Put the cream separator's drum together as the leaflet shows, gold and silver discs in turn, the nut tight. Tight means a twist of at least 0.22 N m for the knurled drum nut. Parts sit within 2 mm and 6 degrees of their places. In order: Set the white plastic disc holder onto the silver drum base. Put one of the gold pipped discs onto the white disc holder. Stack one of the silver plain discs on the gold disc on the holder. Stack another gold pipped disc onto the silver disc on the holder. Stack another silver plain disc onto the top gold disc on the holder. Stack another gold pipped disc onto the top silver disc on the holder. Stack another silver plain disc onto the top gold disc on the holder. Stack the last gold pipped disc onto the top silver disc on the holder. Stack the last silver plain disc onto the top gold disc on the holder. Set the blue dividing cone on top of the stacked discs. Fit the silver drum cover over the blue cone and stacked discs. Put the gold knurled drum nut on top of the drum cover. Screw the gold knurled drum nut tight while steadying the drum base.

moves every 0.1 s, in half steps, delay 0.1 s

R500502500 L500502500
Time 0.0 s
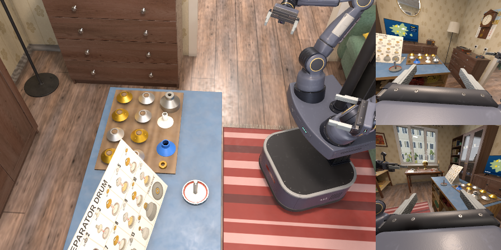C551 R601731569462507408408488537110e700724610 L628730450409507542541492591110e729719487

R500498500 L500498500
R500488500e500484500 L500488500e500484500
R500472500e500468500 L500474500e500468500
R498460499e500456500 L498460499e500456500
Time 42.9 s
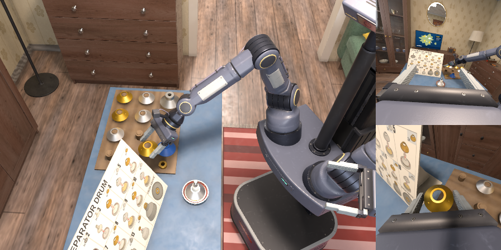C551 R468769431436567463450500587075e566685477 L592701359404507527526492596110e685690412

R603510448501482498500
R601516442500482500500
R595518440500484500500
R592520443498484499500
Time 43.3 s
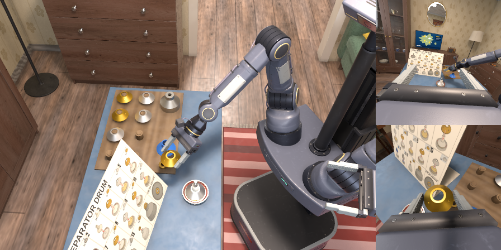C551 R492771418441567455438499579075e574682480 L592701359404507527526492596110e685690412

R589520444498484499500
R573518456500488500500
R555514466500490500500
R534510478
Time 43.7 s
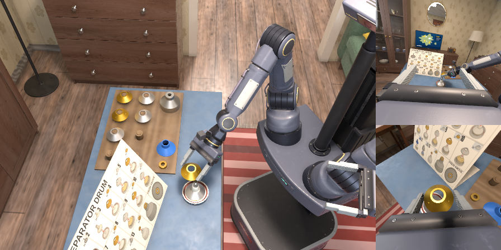C551 R507774408446567449431500573075e576681479 L592701359404507527526492596110e685690412

R519508487501496498500
R509504495
R502504501500498500500
hold
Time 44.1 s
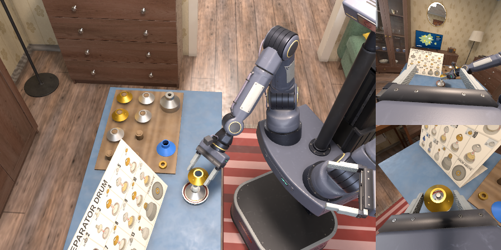C551 R510774406447568449430500571075e578681478 L592701359404507527526492596110e685690412

hold
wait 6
R499506502
hold
hold
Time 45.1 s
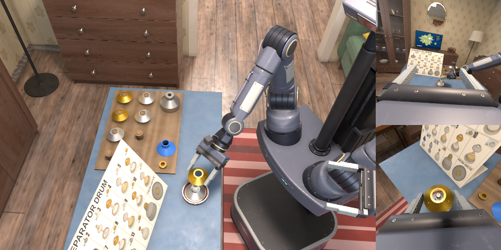C551 R510775406447568448430500571075e577681478 L592701359404507527526492596110e685690412

hold
R498514499
R494526495
R488548492
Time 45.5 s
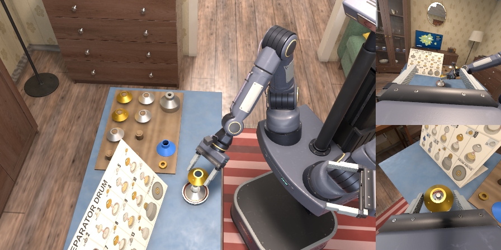C551 R509776406447568448430500571075e574682478 L592701359404507527526492596110e685690412

R489562491
R494566495e438528492
R498562499e449526490
R503554503
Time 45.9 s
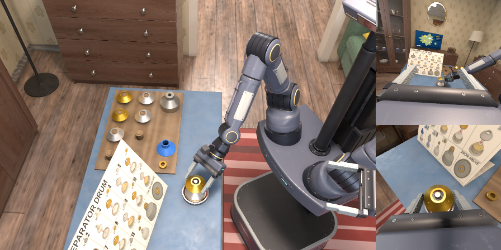C551 R507788404447568449430500571075e560688476 L592701359404507527526492596110e685690412

R501544503
R501530503
R501520503500500500513
R501512503
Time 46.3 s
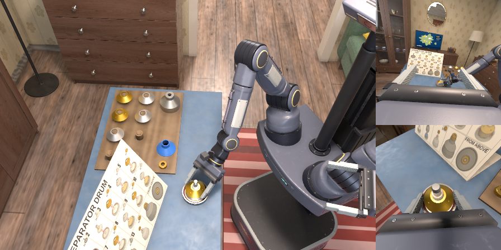C551 R507796404447568448430500571075e554693474 L592701359404507527526492596110e685690412

hold
hold
R501502503
hold
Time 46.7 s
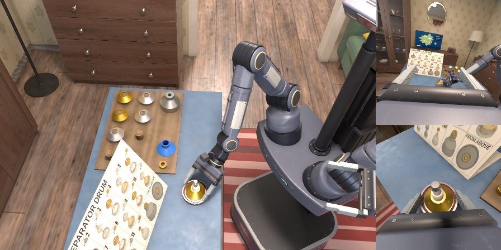C551 R507797404447568448430500571088e553693474 L592701359404507527526492596110e685690412

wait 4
R502500501
hold
hold
hold
R507494508
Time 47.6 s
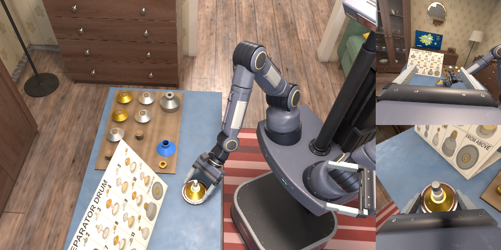C551 R507796404447568448430500571088e554693474 L592701359404507527526492596110e685690412

R514484517
R517466534500502500500
R514454552500504500503
R490458570498510499500
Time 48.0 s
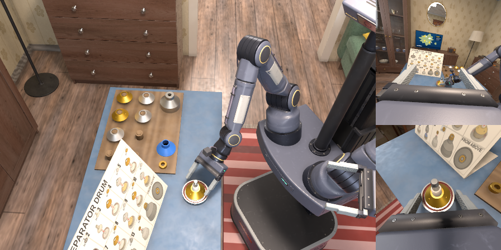C551 R510789412446568449431500572088e560687481 L592701359404507527526492596110e685690412

R461474581500516500500
R435490585500518500500
R425498578500518500500
R419504578500518500500
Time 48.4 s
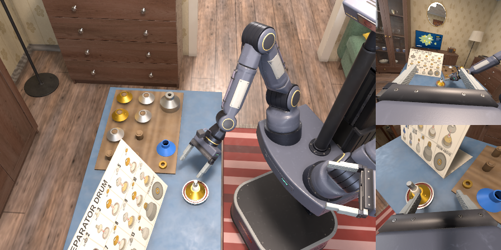C551 R499786427441568455440500580091e561686492 L592701359404507527526492596110e685690412

R420504576500518500500
R418504575500520500500
R418502570500520500500
R413502571500520500500
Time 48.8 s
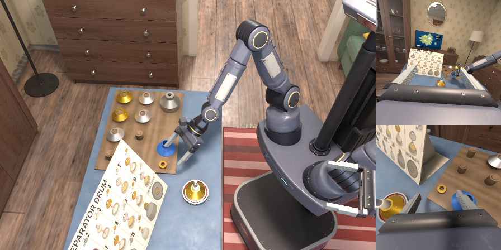C551 R481786441436568464451500587091e557688496 L592701359404507527526492596110e685690412

R410504567500520500500
R411504561500518500500
R410502558502518501500
R408502557502520501500
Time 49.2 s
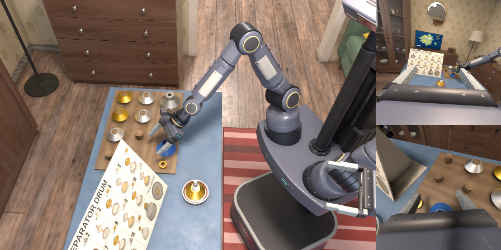C551 R462786455432568473463500593091e551692494 L592701359404507527526492596110e685690412

R405502554500520500500
R404502551500518500500
R405502549499518502500e464534458
R411500546501518503500e463538459
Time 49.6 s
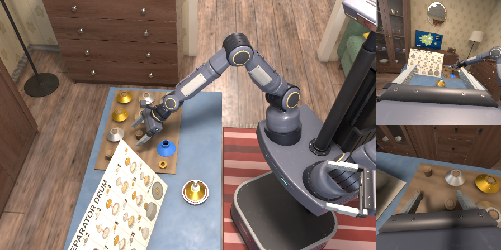C551 R439786466429568483478501597091e543698486 L592701359404507527526492596110e685690412

R417502544502518501500e463542459
R432502535500514500500e470540464
R451502526500510500500
R470500517499506502500
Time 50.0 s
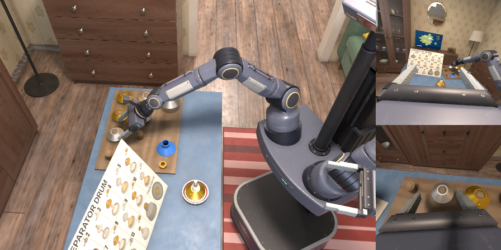C551 R427787472428569490486500599091e536707479 L592701359404507527526492596110e685690412

R482498510499504502500
hold
hold
hold
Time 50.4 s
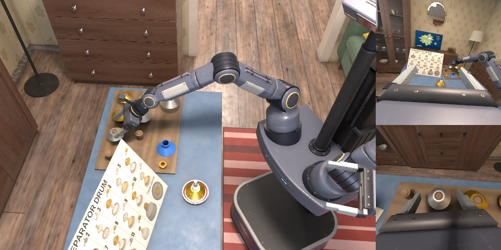C551 R424786473427568491488500599091e535709478 L592701359404507527526492596110e685690413

hold
R499510502
R495518502
R489532500
R487538499
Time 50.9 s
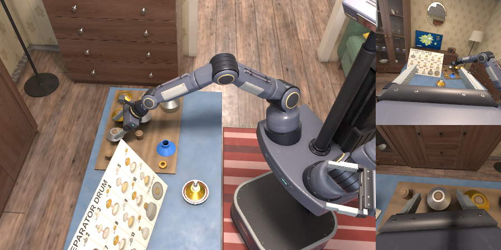C551 R423790473427568491488500599091e533711478 L592701359404507527526492596110e685690412

R490538498
R494528499
R498522499
R502520501
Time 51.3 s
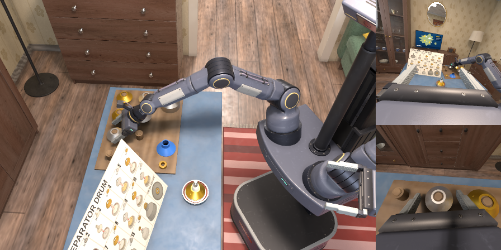C551 R421796473428568491488500599091e530715478 L592701359404507527526492596110e685690413

hold
R502504501
hold
R502500501500500500473
R502502501
